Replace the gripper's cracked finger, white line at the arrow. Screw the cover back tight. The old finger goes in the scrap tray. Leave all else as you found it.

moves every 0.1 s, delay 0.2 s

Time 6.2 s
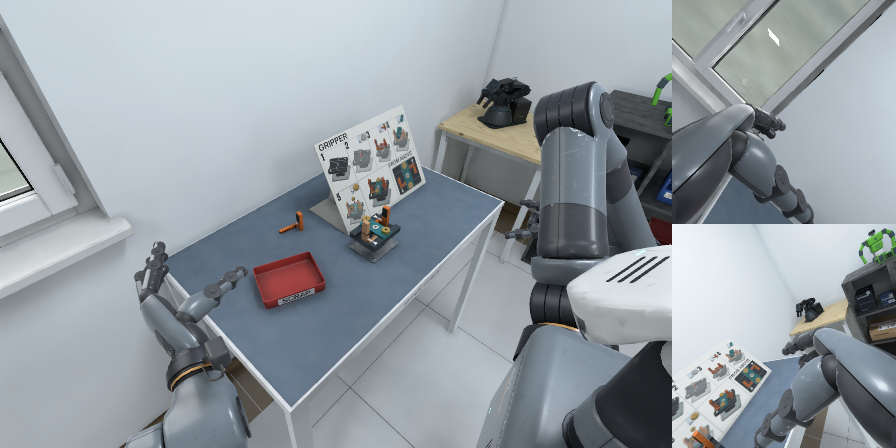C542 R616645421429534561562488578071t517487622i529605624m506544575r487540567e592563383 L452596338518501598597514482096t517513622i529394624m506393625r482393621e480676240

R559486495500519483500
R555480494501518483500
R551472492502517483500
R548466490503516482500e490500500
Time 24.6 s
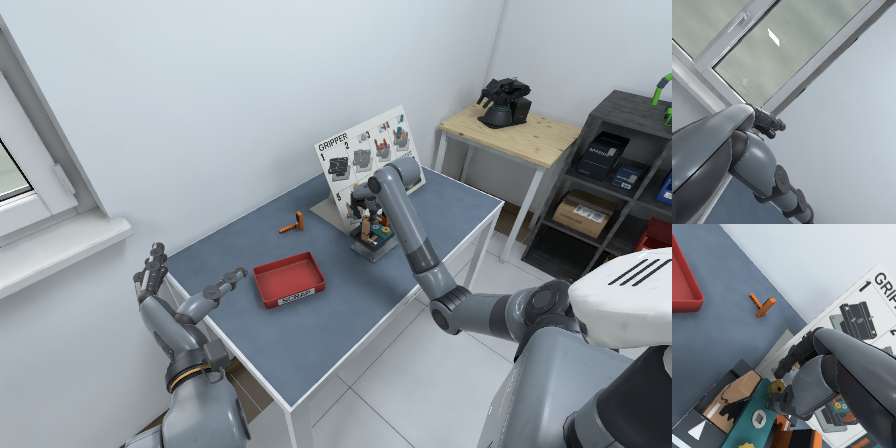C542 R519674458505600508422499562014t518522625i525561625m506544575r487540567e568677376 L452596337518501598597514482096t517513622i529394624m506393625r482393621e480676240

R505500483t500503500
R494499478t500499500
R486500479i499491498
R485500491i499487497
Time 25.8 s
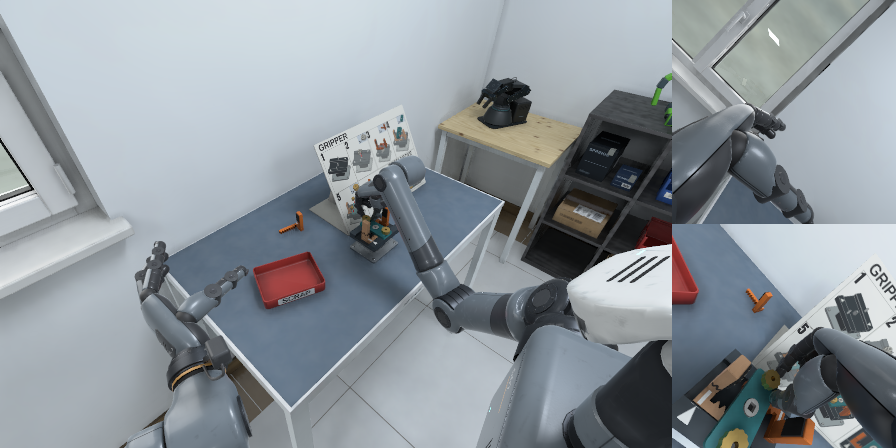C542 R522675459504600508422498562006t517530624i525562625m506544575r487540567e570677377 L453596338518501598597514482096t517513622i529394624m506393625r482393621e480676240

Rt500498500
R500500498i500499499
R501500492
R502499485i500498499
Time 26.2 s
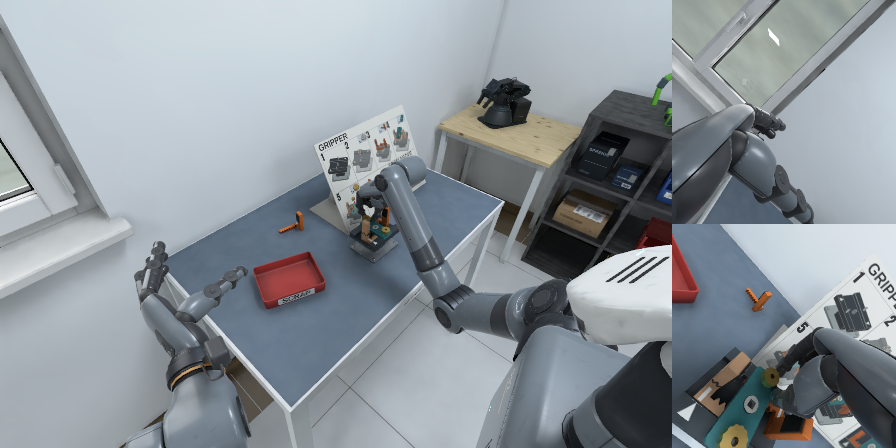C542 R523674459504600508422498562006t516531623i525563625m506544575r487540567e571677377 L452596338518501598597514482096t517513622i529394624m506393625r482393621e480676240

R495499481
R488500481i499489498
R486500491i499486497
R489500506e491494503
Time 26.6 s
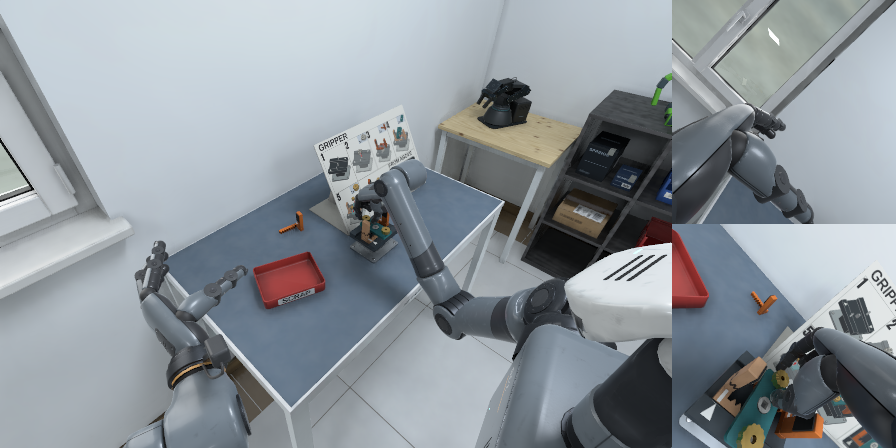C542 R521674454504600509422498562009t516530623i525569626m506544575r487540567e571679374 L452596338518501598597514482096t517513622i529394624m506393625r482393621e480676240

R497501517i500500501
R505500521i500503501
R513500517t498505499
R516501510t497510498
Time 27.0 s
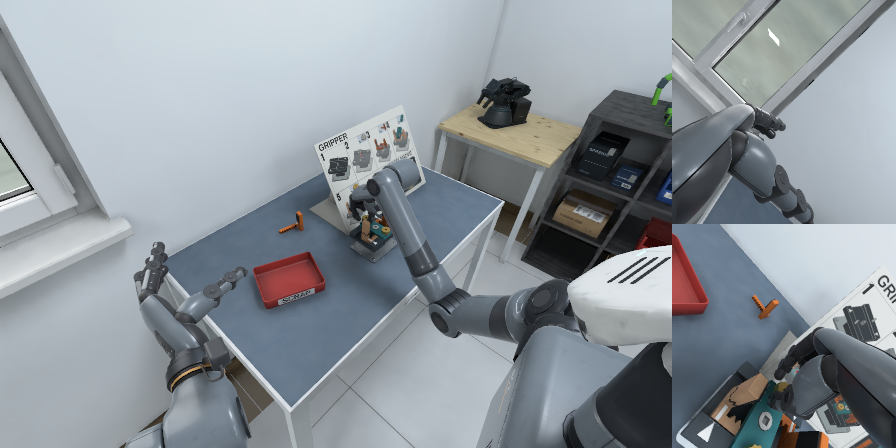C542 R518674456505600508422499562011t519524625i525560625m506544575r487540567e568677375 L452596338518501598597514482096t517513622i529394624m506393625r482393621e480676240

R512501496t499509498i500501500
R505499484t500502500
R494499479
R486501479i499491498
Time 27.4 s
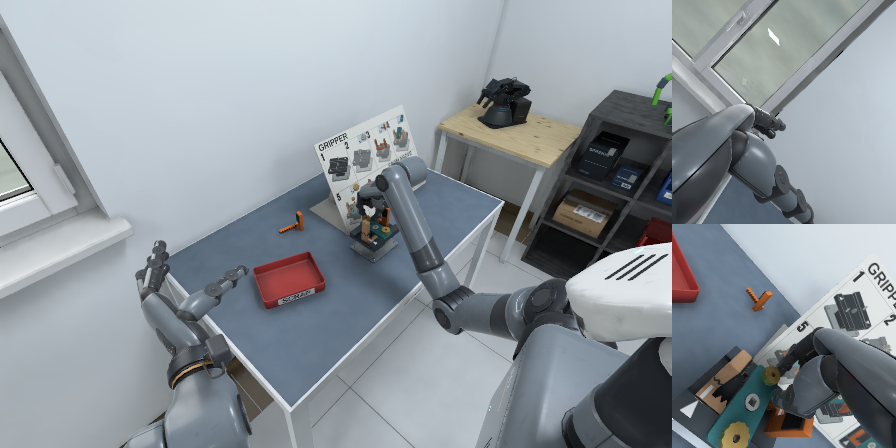C542 R523674458504600509422498562007t516532623i525567626m506544575r487540567e570677376 L452596339518501598597514482096t517513622i529394624m506393625r482393621e480676240

R486500491t501499500i499487497
R488500505t500499500
R495500516i500499500
R505501521i500502501
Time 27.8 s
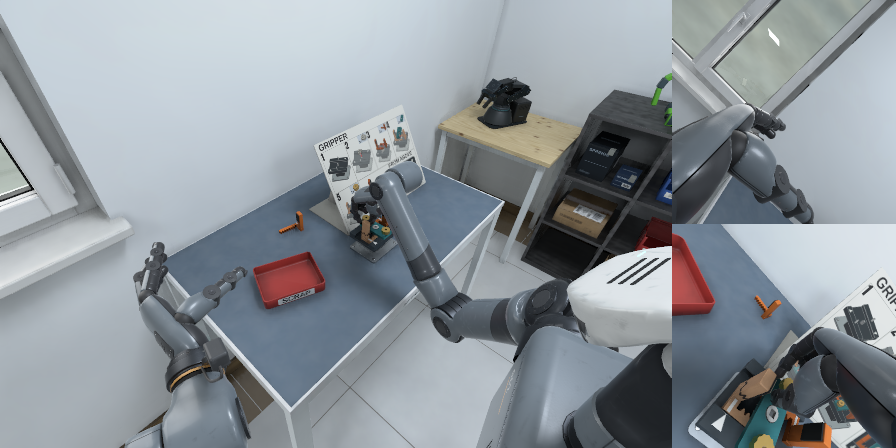C542 R518674453504600509422498562005t517531623i525561624m506544575r487540567e569679373 L452596337518501598597514482096t517513622i529394624m506393625r482393621e480676240

R514500518t498504499
R517501511t496510498
R513502497t498510498
R505500483t500503500
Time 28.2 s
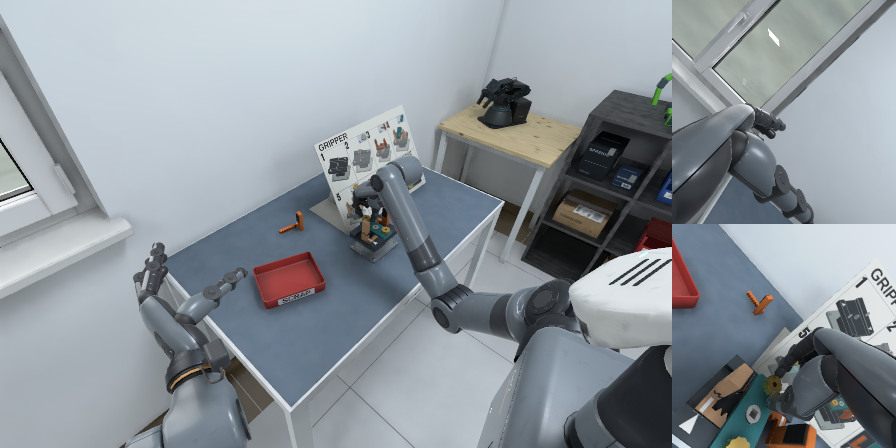C542 R521674459504600508422498562010t517527624i525562625m506544575r487540567e569676377 L452596338518501598597514482096t517513622i529394624m506393625r482393621e480676240

R494499478t501500501
R486500479i499491498
R485500491i499487497
R488500505t500499500
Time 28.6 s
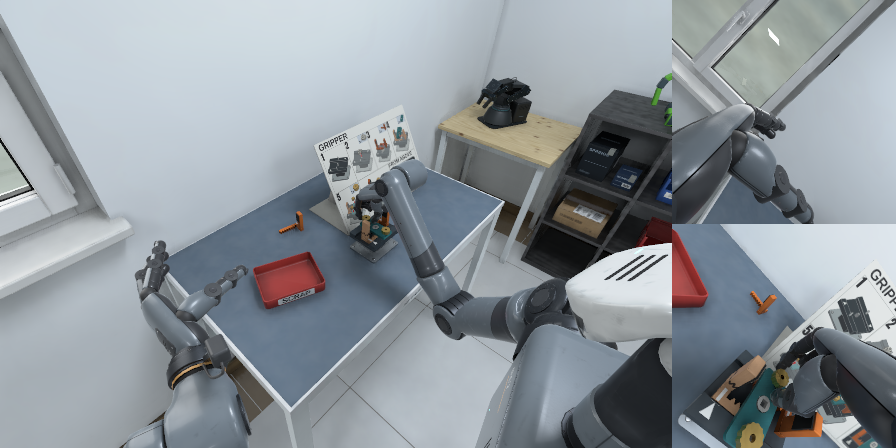C542 R521674454504600509422498562009t517531624i526570626m506544575r487540567e570679374 L452596338518501598597514482096t517513622i529394623m506393625r482393621e480676240

R496500516i500499500
R506500521i500502501
R514500518t497504499
R517501511t496510498
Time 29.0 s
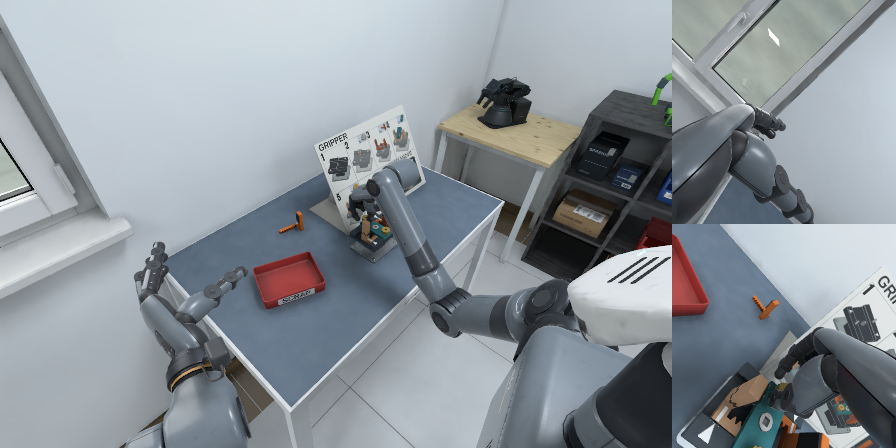C542 R518674456505600508422499562012t520524625i525561624m506544575r487540567e568677375 L452596338518501598597514482096t517513622i529394624m506393625r482393621e480676240

R512501497t498510498
R505500483t500503499
R494499478t501500500
R486500479t501498500i499491498
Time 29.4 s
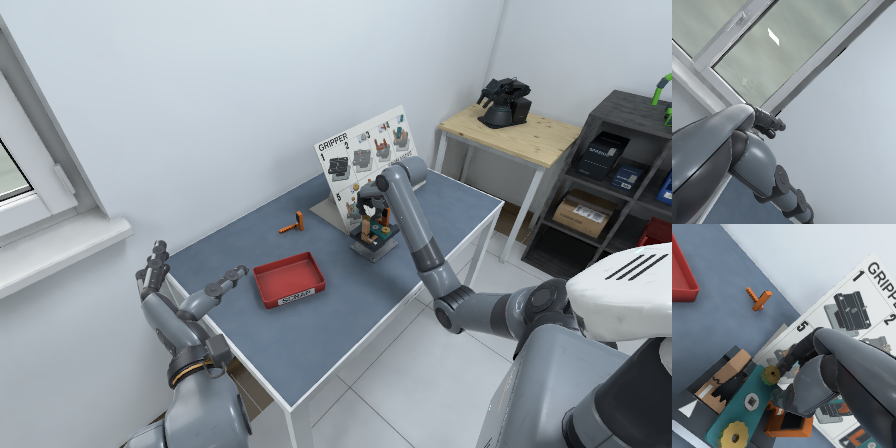C542 R523674458504600509422498562007t516532623i525566626m506544575r487540567e571677377 L453596339518501598597514482096t517513622i529394624m506393625r482393621e480676240

R485500491i499486497
R488500505
R496501516i500499500
R506501521i500502501
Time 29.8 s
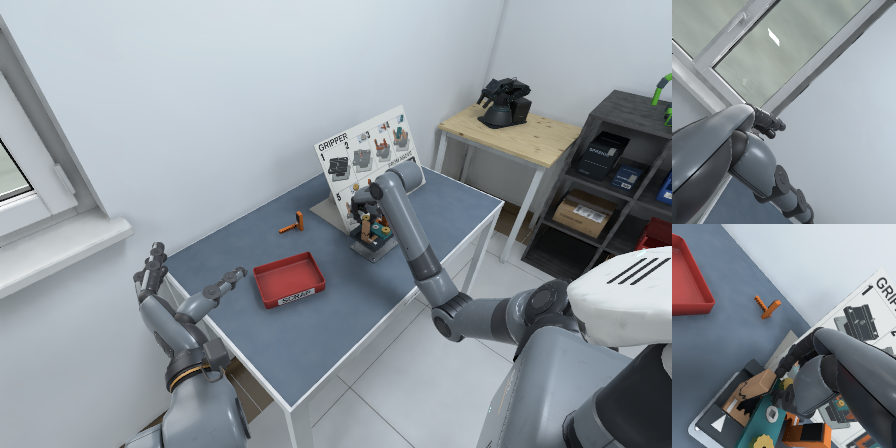C542 R518674453504600509422498562005t517531623i525561624m506544575r487540567e569679373 L452596337518501598597514482096t517513622i529394624m506393625r482393621e480676240

R514500518
R516501511t496510499
R512501497t498509499e502505495
R505500483t499503500
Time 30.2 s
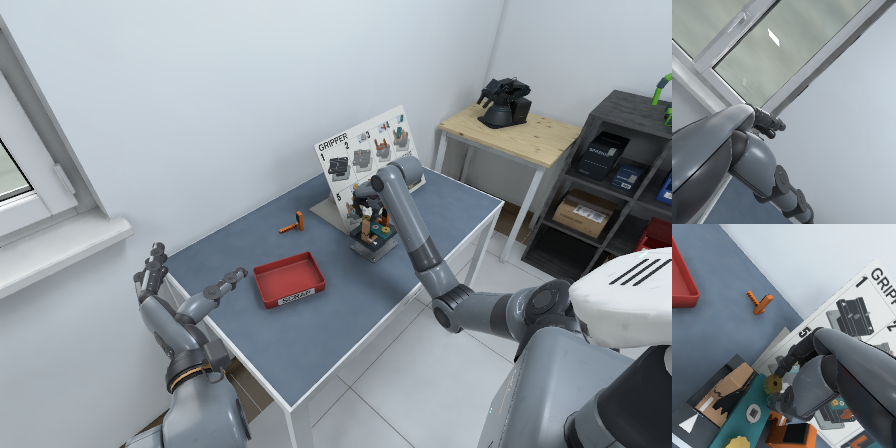C542 R521674459504600508422498562009t517527624i525562625m506544575r487540567e570676377 L453596338518501598597514482096t517513622i529394624m506393625r482393621e480676240

R494499478t500499500
R486500479
R486500491i499487497
R488500505
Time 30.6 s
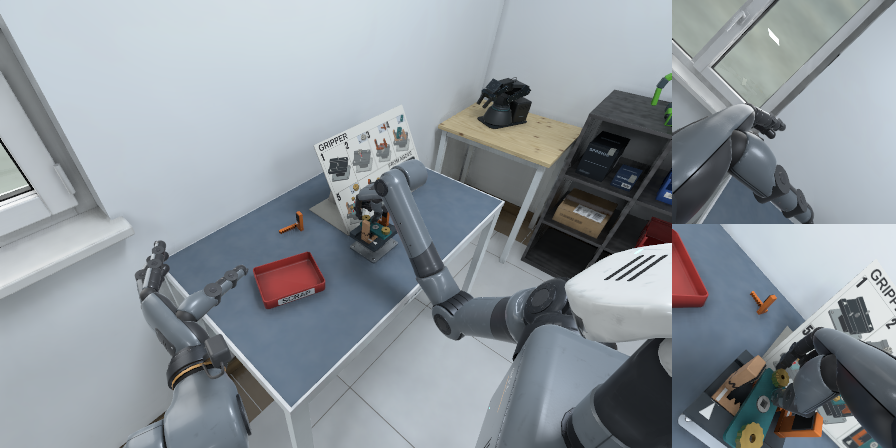C542 R521674454504600509422498562009t516531624i526570627m506544575r487540567e570679374 L452596338518501598597514482096t517513622i529394624m506393625r482393621e480676240

R496500516i500499500
R505501521
R514500518t498505499i500502501
R517501511t497510498i500501500
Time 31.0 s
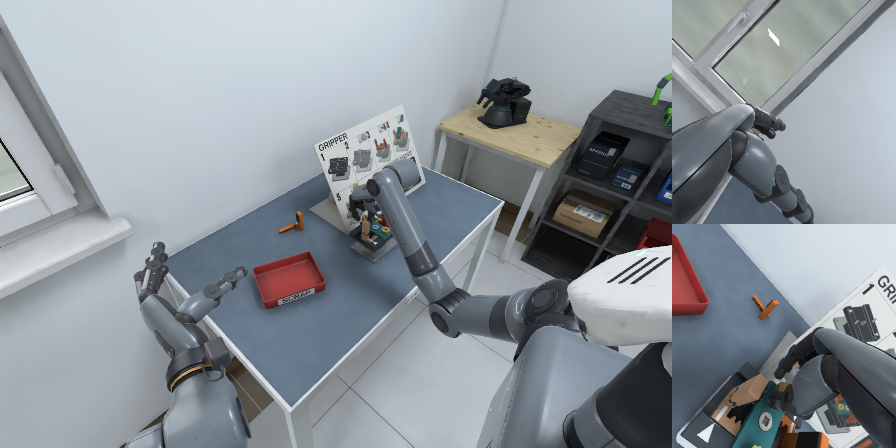C542 R518674456505600508422499562012t519524625i525561625m506544575r487540567e568677375 L452596338518501598597514482096t517513622i529394623m506393625r482393621e480676240

R512502496t499509498
R505500483t500502500
R494499478
R485500479i499491498
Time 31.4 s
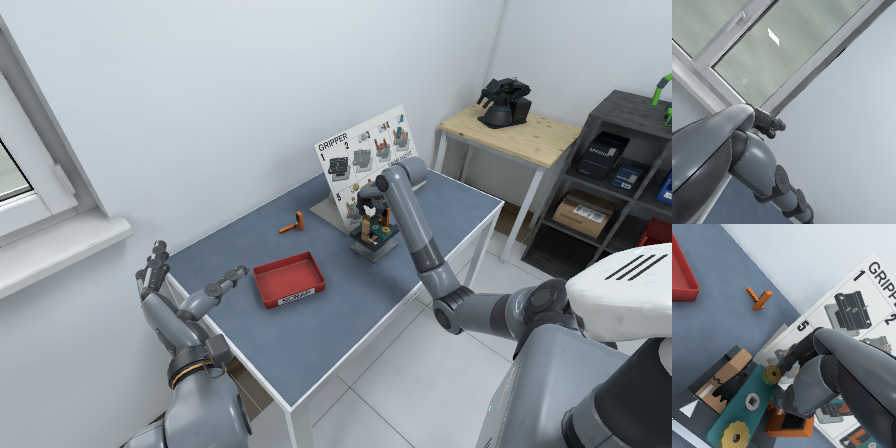C542 R524675458504600509422498562007t516532623i525567626m506544575r487540567e570677376 L453596339518501598597514482096t517513622i529394624m506393625r482393621e480676240

R485500491i499486497
R488500505t500499500
R496500517i500499500
R506500521i500502501
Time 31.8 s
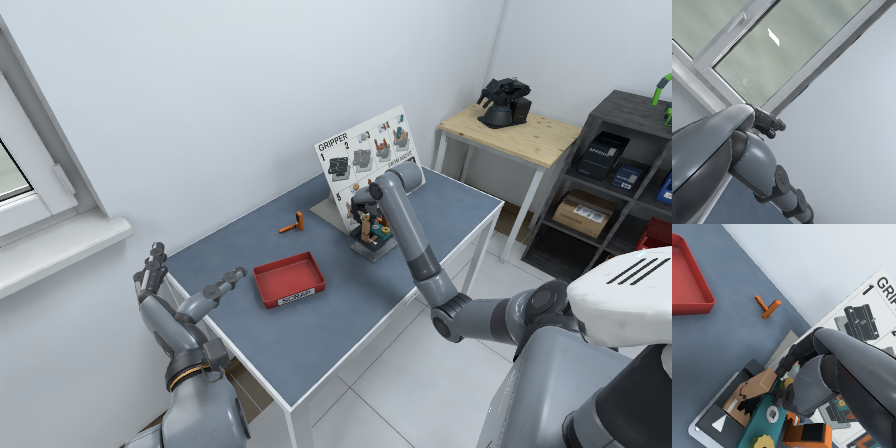C542 R518674453504600509422498562005t517531624i525561624m506544575r487540567e569679373 L452596337518501598597514482096t517513622i529394624m506393625r482393621e480676240

R514500516
R516501509t496510498
R510501503t498509498
Rt500503500
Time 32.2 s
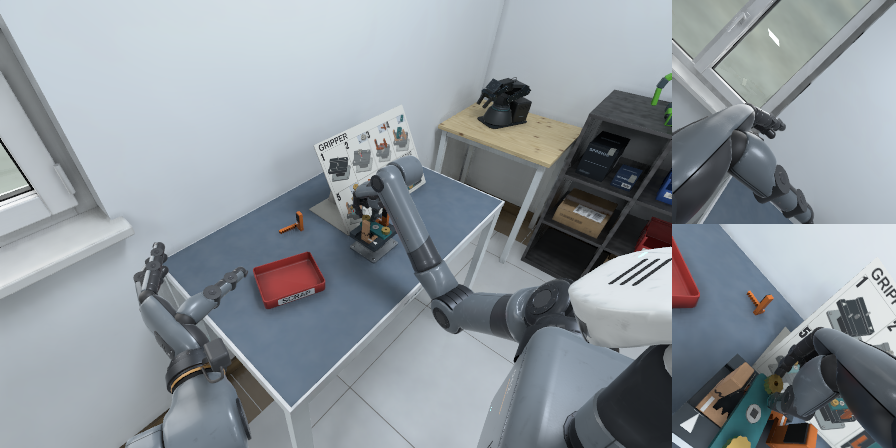C542 R521674459504600508422498562009t517527624i525562625m506544575r487540567e569676377 L452596338518501598597514482096t517513622i529394624m506393625r482393621e480676240

R499499498t501500500
L500500499
R500500498
R502499492t500499500
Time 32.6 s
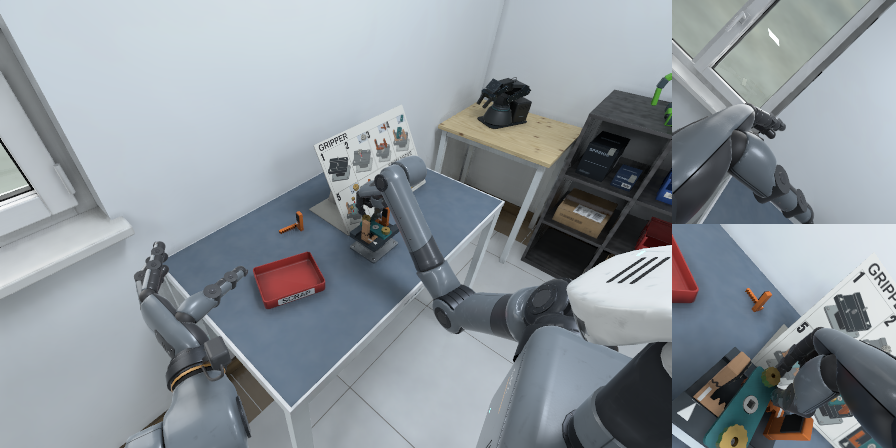C542 R522674459504600509422498562005t516532623i525563625m506544575r487540567e570677377 L452596338518501598597514482096t517513622i529394624m506393625r482393621e480676240

R502499485
R495500481
R487501481i499490497
R486500492i499487497
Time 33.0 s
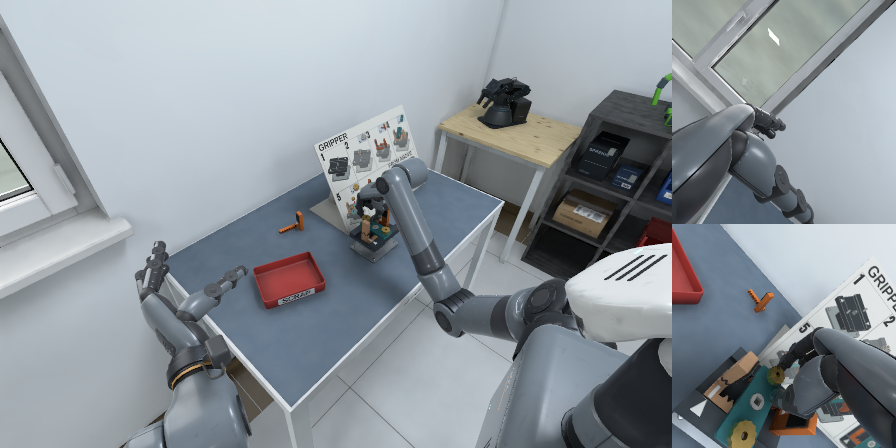C542 R523674456504600509422497563011t517531623i526572627m506544575r487540567e571678375 L452596338518501598597514482096t517513622i529394624m506393625r482393621e480676240

R489500506
R497500517i500500501 L501500502
R506500521i500503501
R514500517
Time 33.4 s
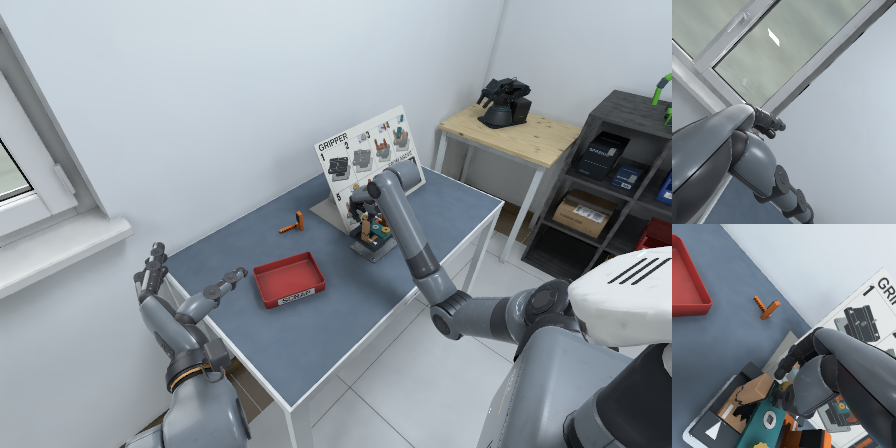C542 R517674454504600508422498562006t517529624i525559624m506544575r487540567e569678374 L452596338518501598597514482096t517513622i529394623m506393625r482393621e480676240

R515501509t499510499
R511501495t500507499
R503499483t500502500 L499500498
R494499479t500499500
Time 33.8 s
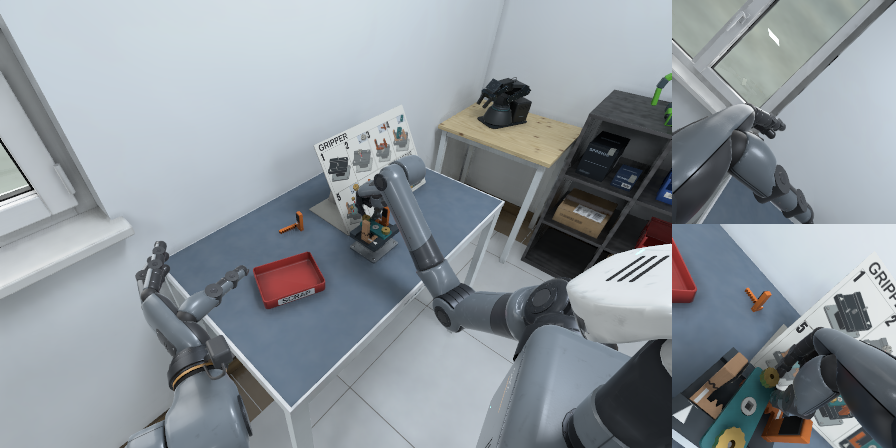C542 R523674460504600508422498562006t517530624i525562625m506544575r487540567e570676377 L453596338518501598597514482096t517513622i529394624m506393625r482393621e480676240

R487501480i499491498
R487501492i499488498
R489500506i499494499 L501499501
R497500517i500499500
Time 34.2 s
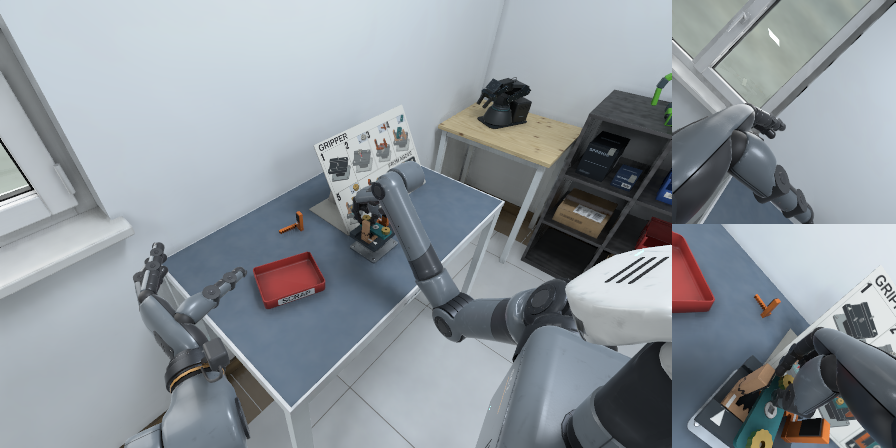C542 R519674452504600509422498562006t516531624i525563625m506544575r487540567e570679373 L452596337518501598597514482096t517513622i529394624m506393625r482393621e480676239

R505500521i500502500
R513500517e501495507
R515501509t499510498
R510501495
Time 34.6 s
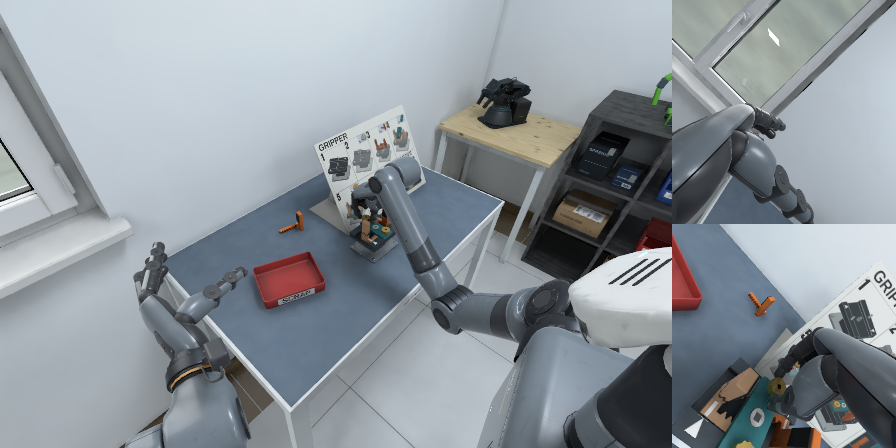C542 R520674458505600508422498562012t516524625i525561625m506544575r487540567e569677377 L453596338518501598597514482096t517513622i529394624m506393625r482393621e480676240

R504499483t500502500 L500500498
R495499479t501499500
R488500481i499492499
R487500492i499489498
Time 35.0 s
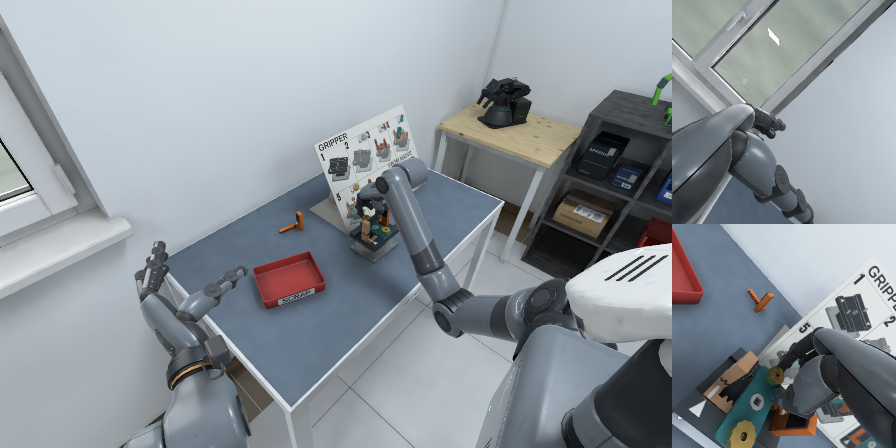C542 R522674456504600509422497562010t516532623i526572626m506544575r487540567e570678375 L452596338518501598597514482096t517513622i529394624m506393625r482393621e480676240

R489500506i500493499 L501499501
R497501517i500499500 L501500502
R505501520
R512500515t498505499i500502500
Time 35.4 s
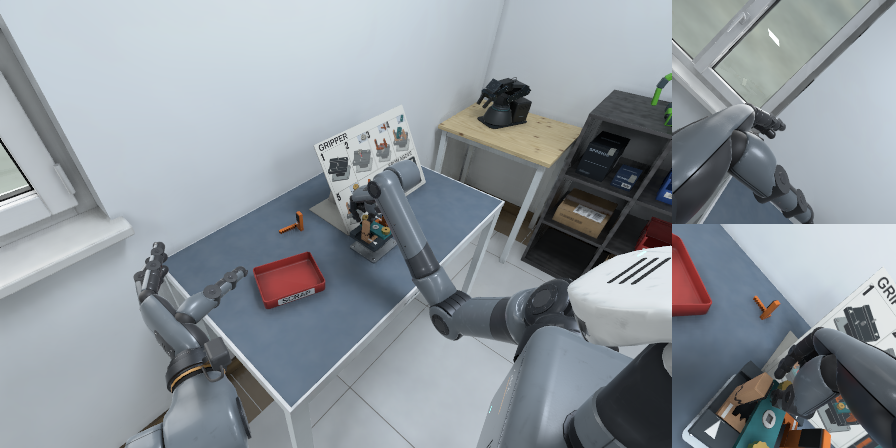C542 R517674454505600508422498562007t518528624i525560625m506544575r487540567e568678374 L452596338518501598597514482096t517513622i529394624m506393625r482393621e480676240

R514501507t498510499
Rt499507499i500501500 L499500500
Rt500502500
Rt500499500
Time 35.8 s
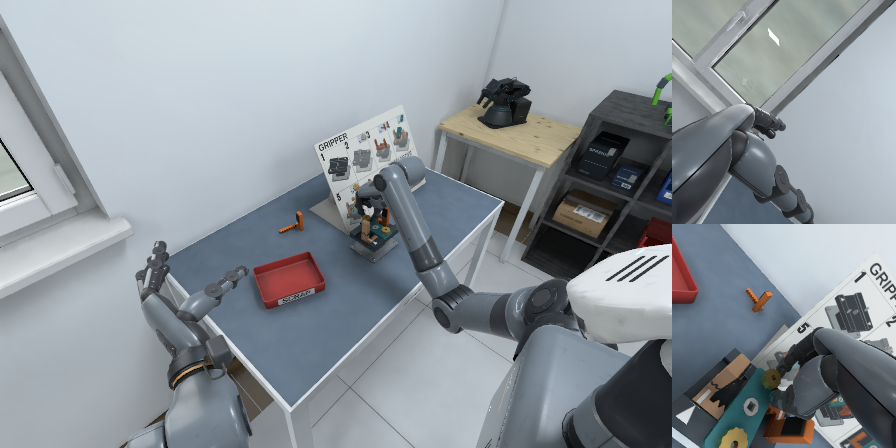C542 R522675459504600508422498562006t516531623i525562625m506544575r487540567e570677377 L453596338518501598597514482096t517513622i529394623m506393625r482393621e480676240

L500500500
hold
hold
Rt500497500i500503500
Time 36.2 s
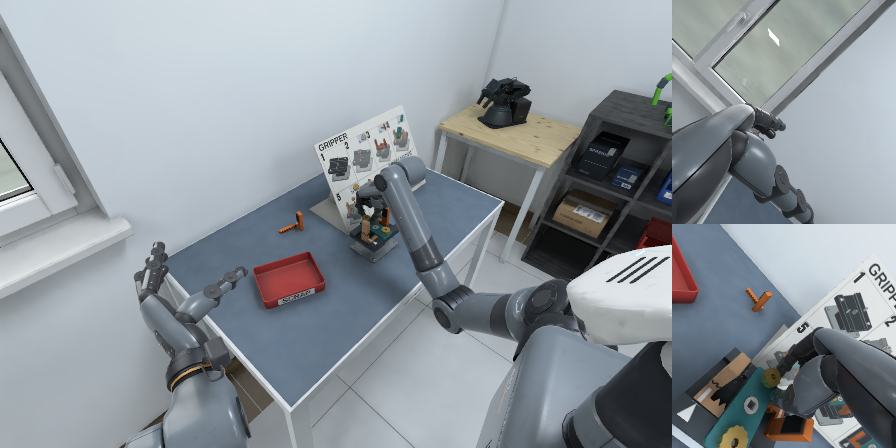C542 R522674459504600508422498562006t516531623i525563625m506544575r487540567e570677377 L452596338518501598597514482096t517513622i529394624m506393625r482393621e480676240

R500499499499500500500t501492500i501507500
R500500498498501501500
R499500498497503503500
R497499496496504504500
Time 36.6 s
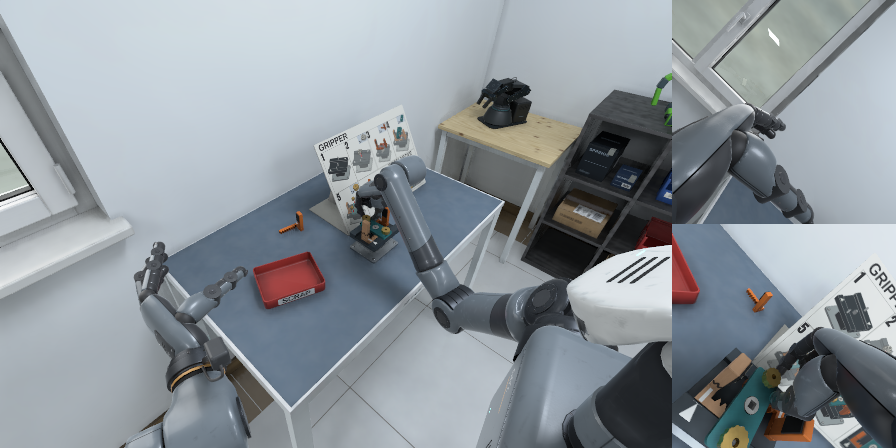C542 R522674459504600507422499562012t517526623i525567625m506544575r487540567e570677377 L452596338518501598597514482096t517513622i529394624m506393625r482393621e480676240

R496498495496504504500
R496499495497503503500 L500500500
R498500497498502502500
hold
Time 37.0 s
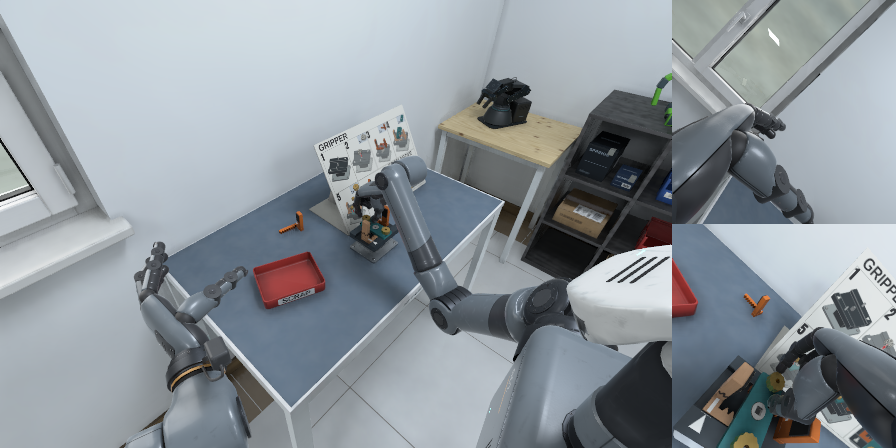C542 R521674457499600502425498567017t517523623i526570625m506544575r487540567e568677376 L452596338518501598597514482096t517513622i529394624m506393625r482393621e480676240

R500500500
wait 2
Rt500504500i500495500
R500500500500499500500
Rt500504500i500494500
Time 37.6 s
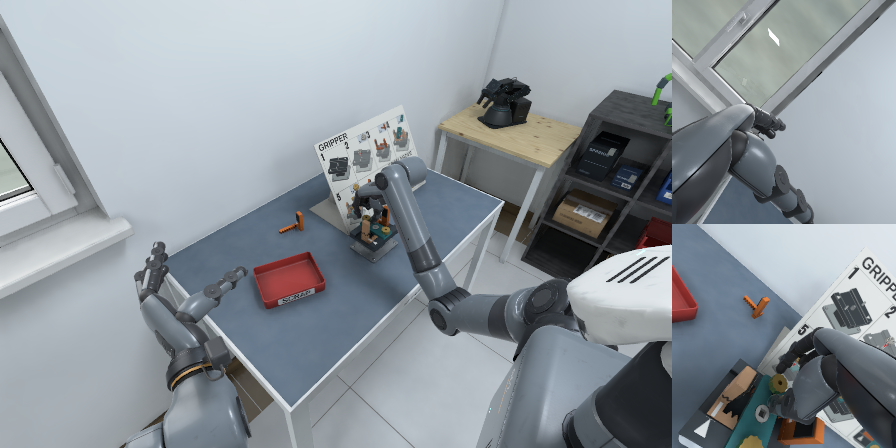C542 R520674456498600501426498568017t517523623i526570625m506544575r487540567e567677375 L452596338518501598597514482096t517513622i529394624m506393625r482393621e480676240

R500500500500499500500t500504500i500494500
Ri500497500
R500500499500498500500t500501500i500497499
R500500499500494500500t500506498i499491497m500500498r500500498
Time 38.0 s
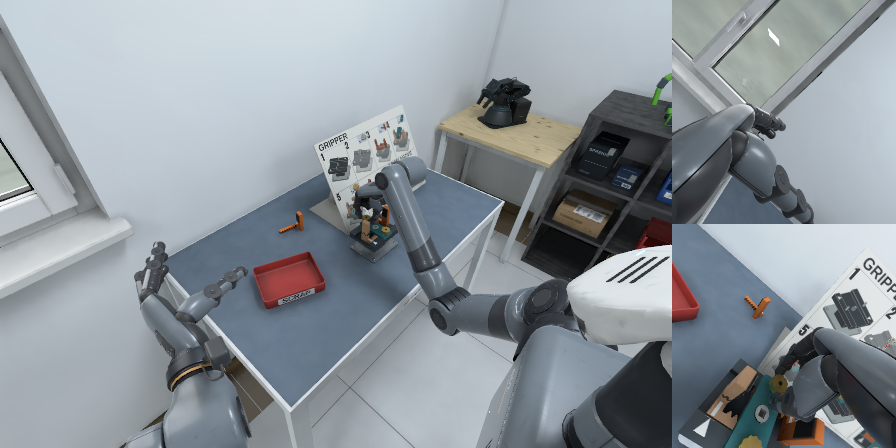C542 R520674457498600501425498567011t517527623i525564625m506544575r487540567e568677376 L452596338518501598597514482096t517513622i529394624m506393625r482393621e480676240

R500500500500490500500t501512497i499485495m500500497r500500497
R500499500500492500500t502514496i499484494
R501499500t503515496i499484494m500500497r500500497
Rm500500497r500500497
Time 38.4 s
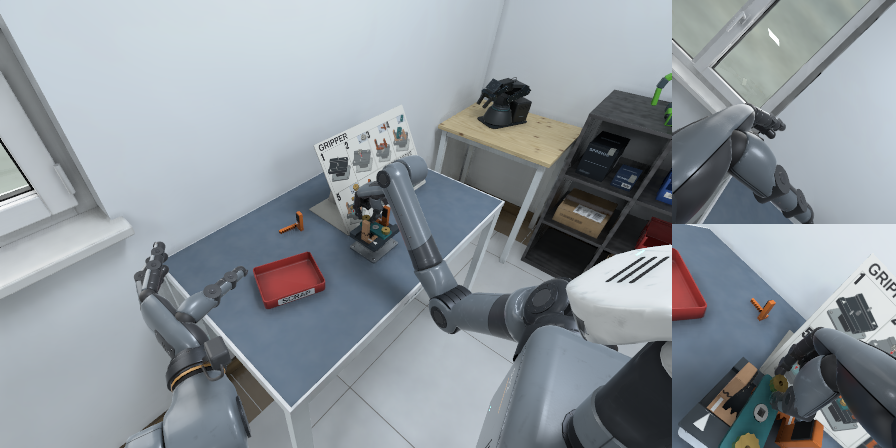C542 R520674456498600500420498560009t516528623i525563625m506544573r487540565e568676377 L452596338518501598597514482096t517513622i529394624m506393625r482393621e480676240

Rm500500497
Rm500500497r500500497
R501497500
R501495500m500500497r500500497
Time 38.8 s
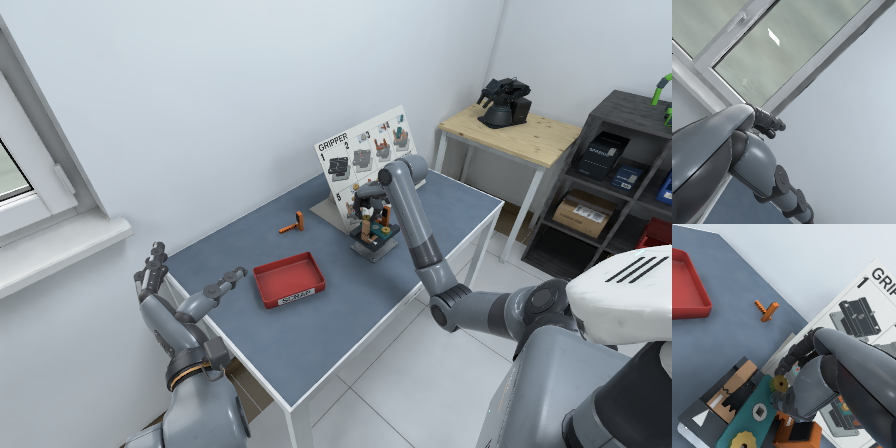C542 R520674456498600500418498558008t516529623i525562625m506544569r487540562e568676377 L452596338518501598597514482096t517513622i529394623m506393625r482393621e480676240

R501495500
R501496500m500500497r500501498
hold
hold
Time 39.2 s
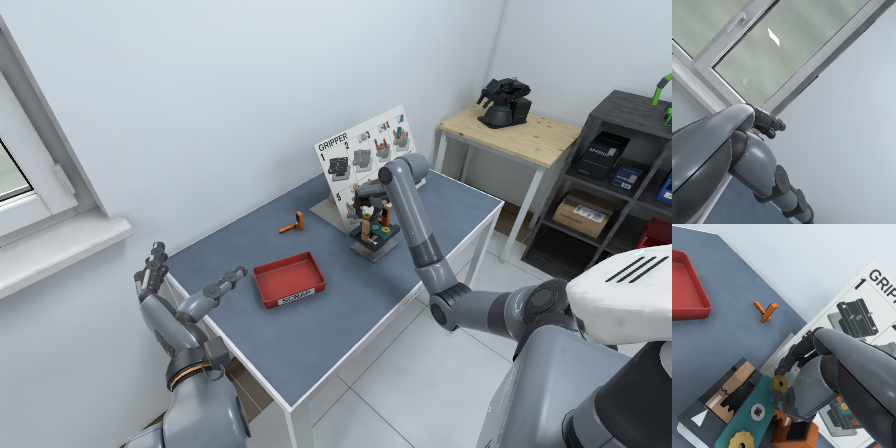C542 R520673457498600500418498558008t516528623i525562625m506544566r487540559e568675378 L452596338518501598597514482096t517513622i529394624m506393625r482393621e480676240

R498500499t504515496m500501499r500501499
hold
R500498500
R501489500
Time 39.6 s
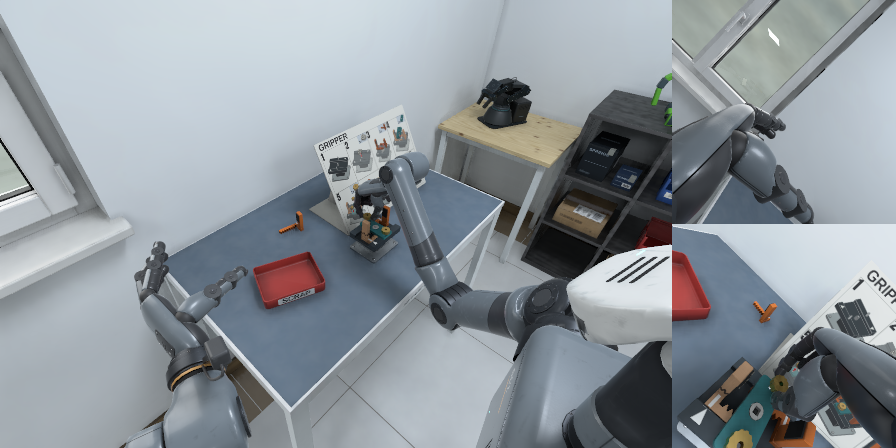C542 R520672457498600500418498558008t516528623i525562625m506544564r487542557e568675378 L452596338518501598597514482096t517513622i529394624m506393625r482393621e480676240

R501479501
R505468504500499500500
R512464509
R523475519500498499500
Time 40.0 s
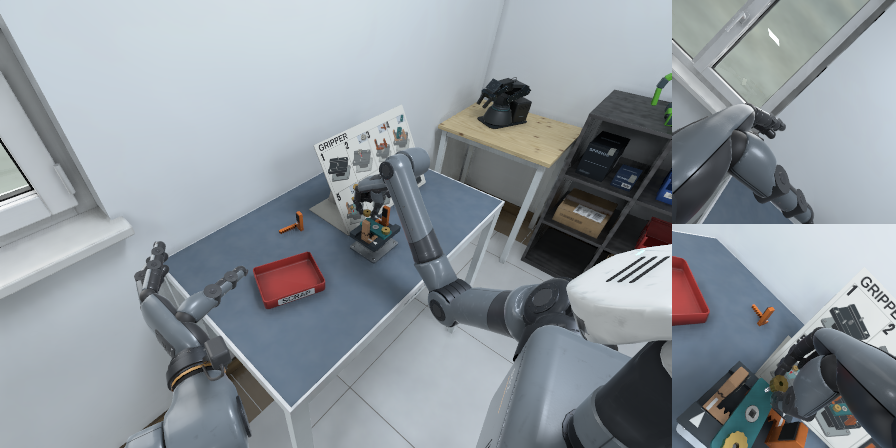C542 R520668457498600501418498558008t516528623i525562625m506545564r487542557e567673380 L452596338518501598597514482096t517513622i529394624m506393625r482393621e480676240

R533490528500497499500
R537502531501497500500
R536510529501497500500
R528522522
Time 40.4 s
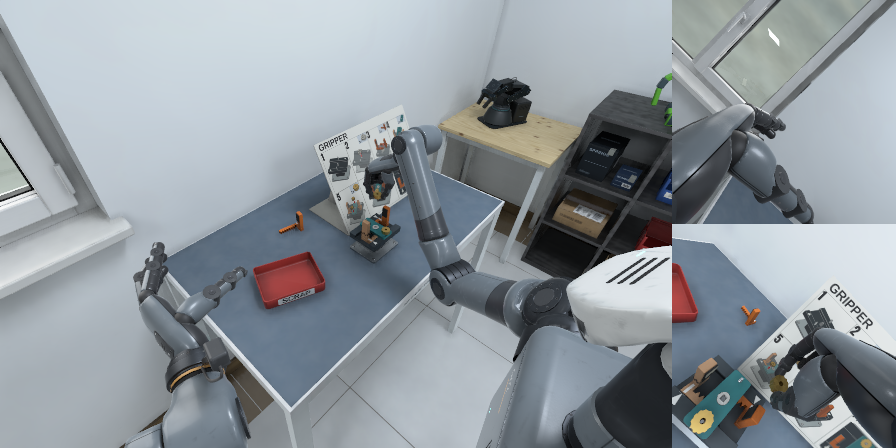C542 R530657465499600500417499555008t516528623i525562625m506545564r487542557e569665388 L452596338518501598597514482096t517513622i529394624m506393625r482393621e480676240

R518532514501499500500
R508539507501499500500e506515490
R502541502t505515496r500501499e502517488
R500543500e503517487
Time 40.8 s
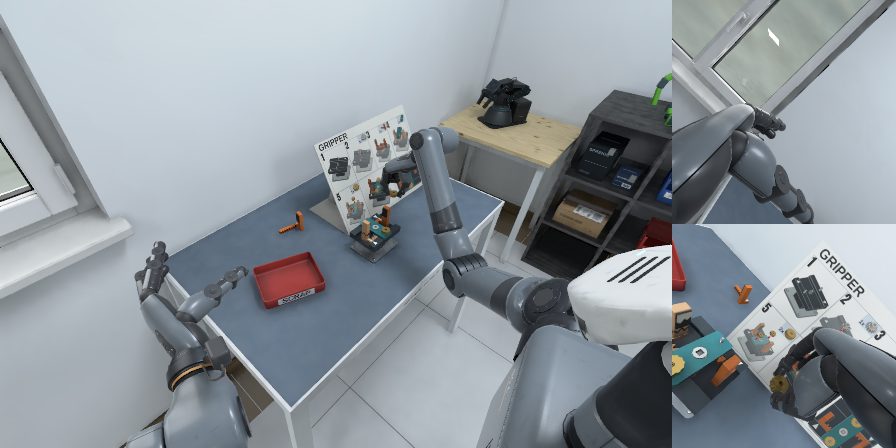C542 R542667475499600501415499553008t516528623i525562625m506545564r487542557e577664391 L452596338518501598597514482096t517513622i529394624m506393625r482393621e480676240

R500542500
R500536500
R500528499500499500500
R500517499
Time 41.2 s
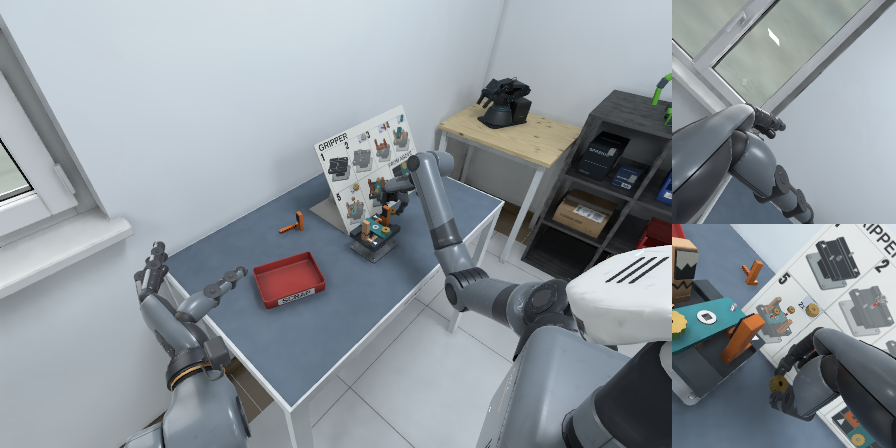C542 R542685475499600501415498552009t517528623i525562625m506545564r486543556e578671385 L452596338518501598597514482096t517513622i529394624m506393625r482393621e480676240

R500507500
R501501500
hold
hold
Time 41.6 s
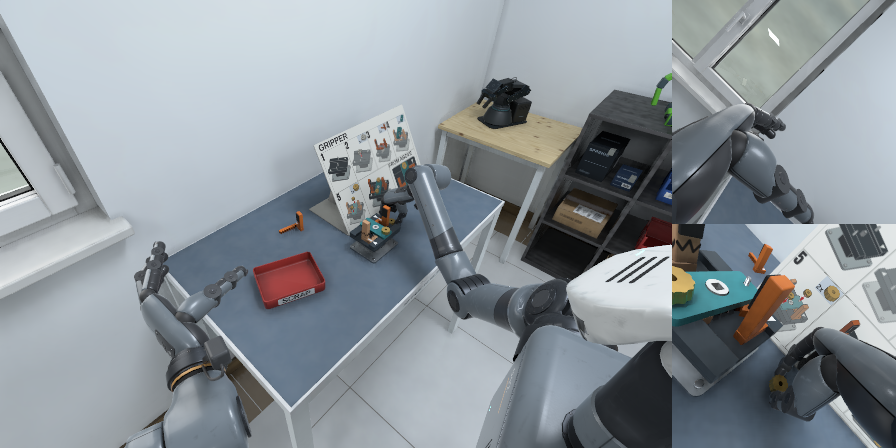C542 R542694475499600501414498551009t517528623i525562625m506545564r486543556e579674383 L452596338518501598597514482096t517513622i529394624m506393625r482393621e480676240

hold
R500501500
R500502500
R500504499501500500500
R499504499
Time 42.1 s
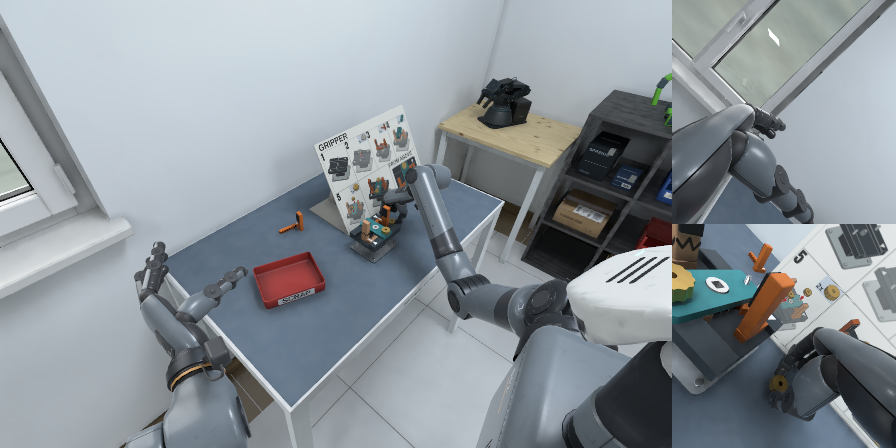C542 R543694475499600501414498551009t517528623i525562625m506545564r486543556e579674383 L452596338518501598597514482096t517513622i529394624m506393625r482393621e480676240

R500500500
hold
hold
hold
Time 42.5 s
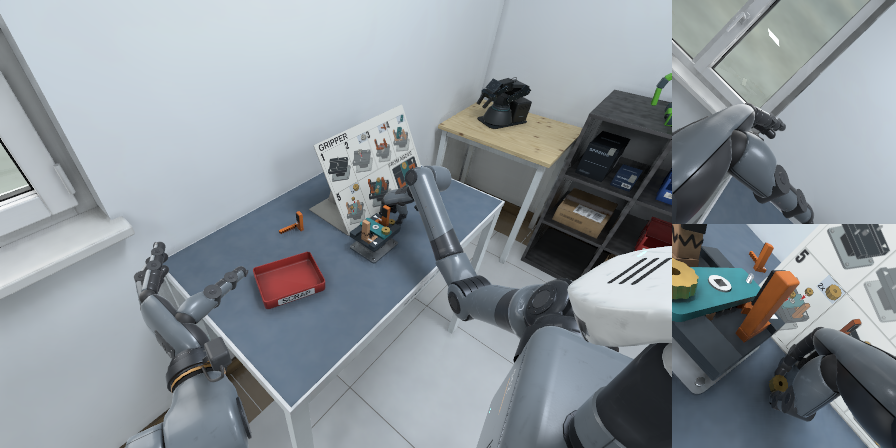C542 R543694475499600502414498551009t517528623i525562625m506545564r486543556e580674383 L452596338518501598597514482096t517513622i529394624m506393625r482393621e480676240

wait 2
Rt503513497i499487496
Rt501505499i499495499
Rt500499500i500501500
hold
R500499500t500498500i500502500
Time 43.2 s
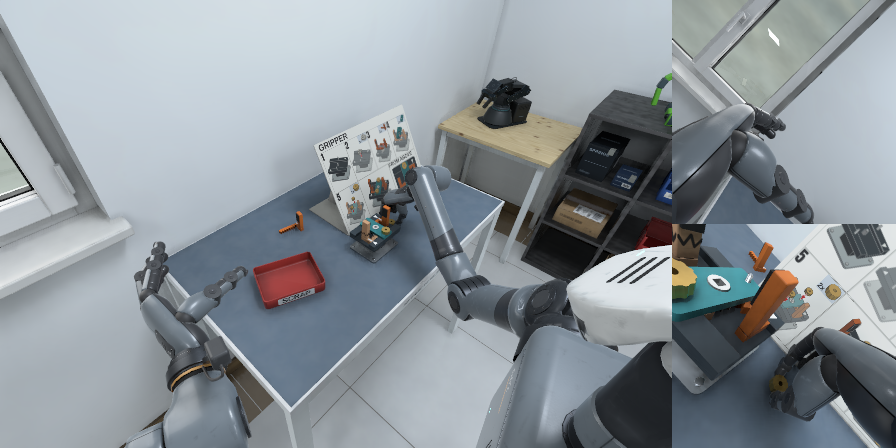C542 R543694475499600502414498551010t517528623i525563625m506545564r486543556e580674383 L452596338518501598597514482096t517513622i529394624m506393625r482393621e480676240

R500497500t500498500i500502500
R500493500t500495500i500505500m500500501r500500501
R500490499t500494500i501507500m500499505r500499505
R500491499t500496500m500498507r500497506
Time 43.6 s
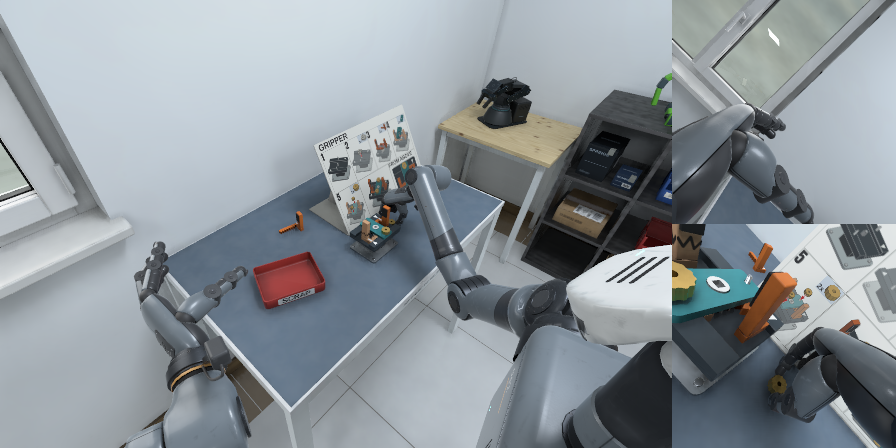C542 R543694475499600502414498551013t517525623i525565625m506545564r486543556e579674383 L452596338518501598597514482096t517513622i529394624m506393625r482393621e480676240

R500493500m500499508r500497507
R500496500m500500506r500499506
R500498500r500500504
Rm500500502r500500503
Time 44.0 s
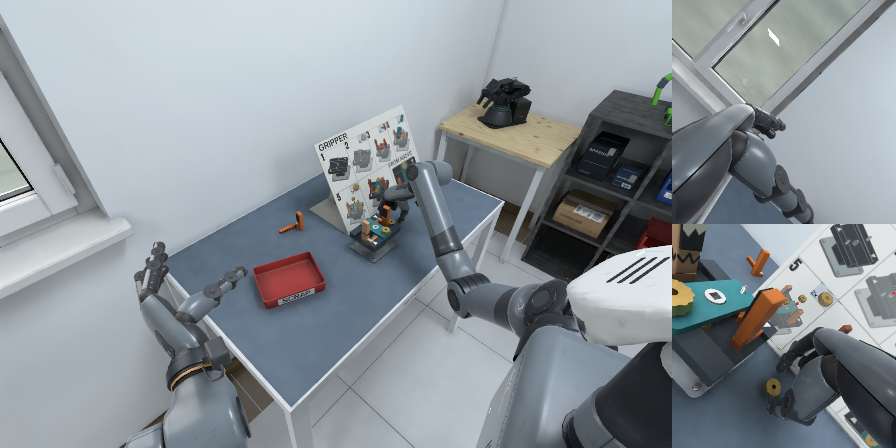C542 R543690475499600502414498551020t517521623i526572625m506543572r487540563e579673384 L452596338518501598597514482096t517513622i529394623m506393625r482393621e480676240

Rm500500501
R500498500500501500500
R500489500500502499500
R499476500501503499500
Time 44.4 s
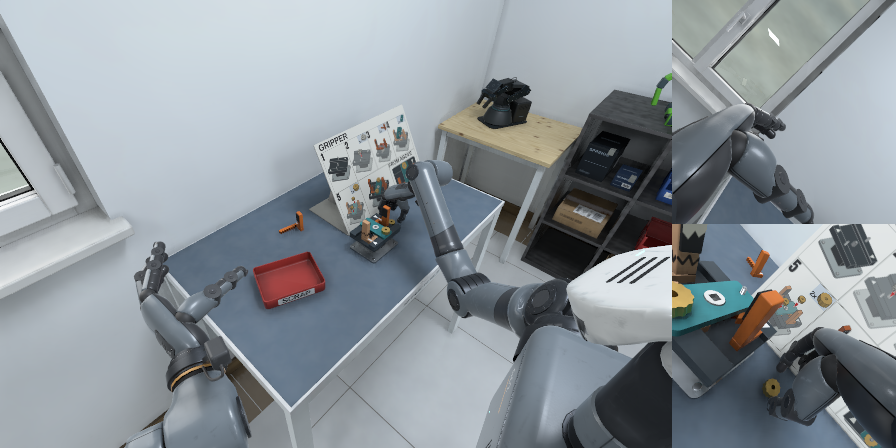C542 R543690475499600502414498552020t517521623i526572625m506543574r487540567e579673384 L452596338518501598597514482096t517513622i529394624m506393625r482393621e480676240

R499461499502504499500
R500452497503505499500
R499449492504507498500
R497453484504509497500
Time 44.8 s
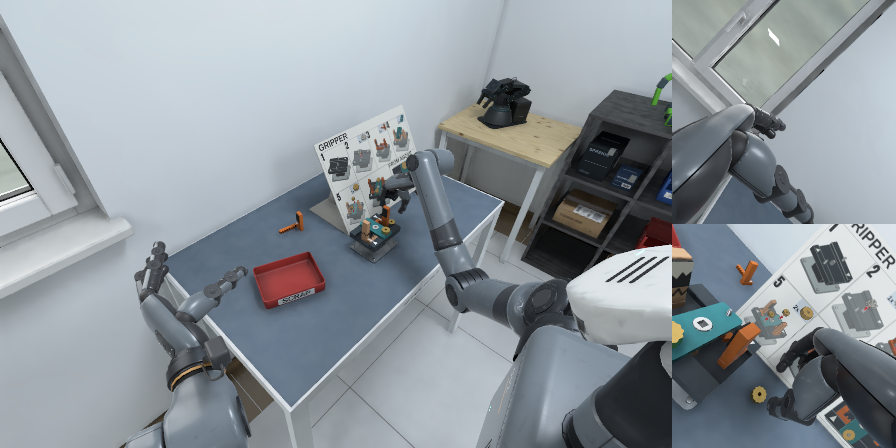C542 R542677475500600504417498556021t517521623i526572625m506544574r487540567e578671386 L452596338518501598597514482096t517513622i529394624m506393625r482393621e480676240

R494466469507515496500
R491480455510521495500e491526472
R489492447511522495500
R489501448510521495500
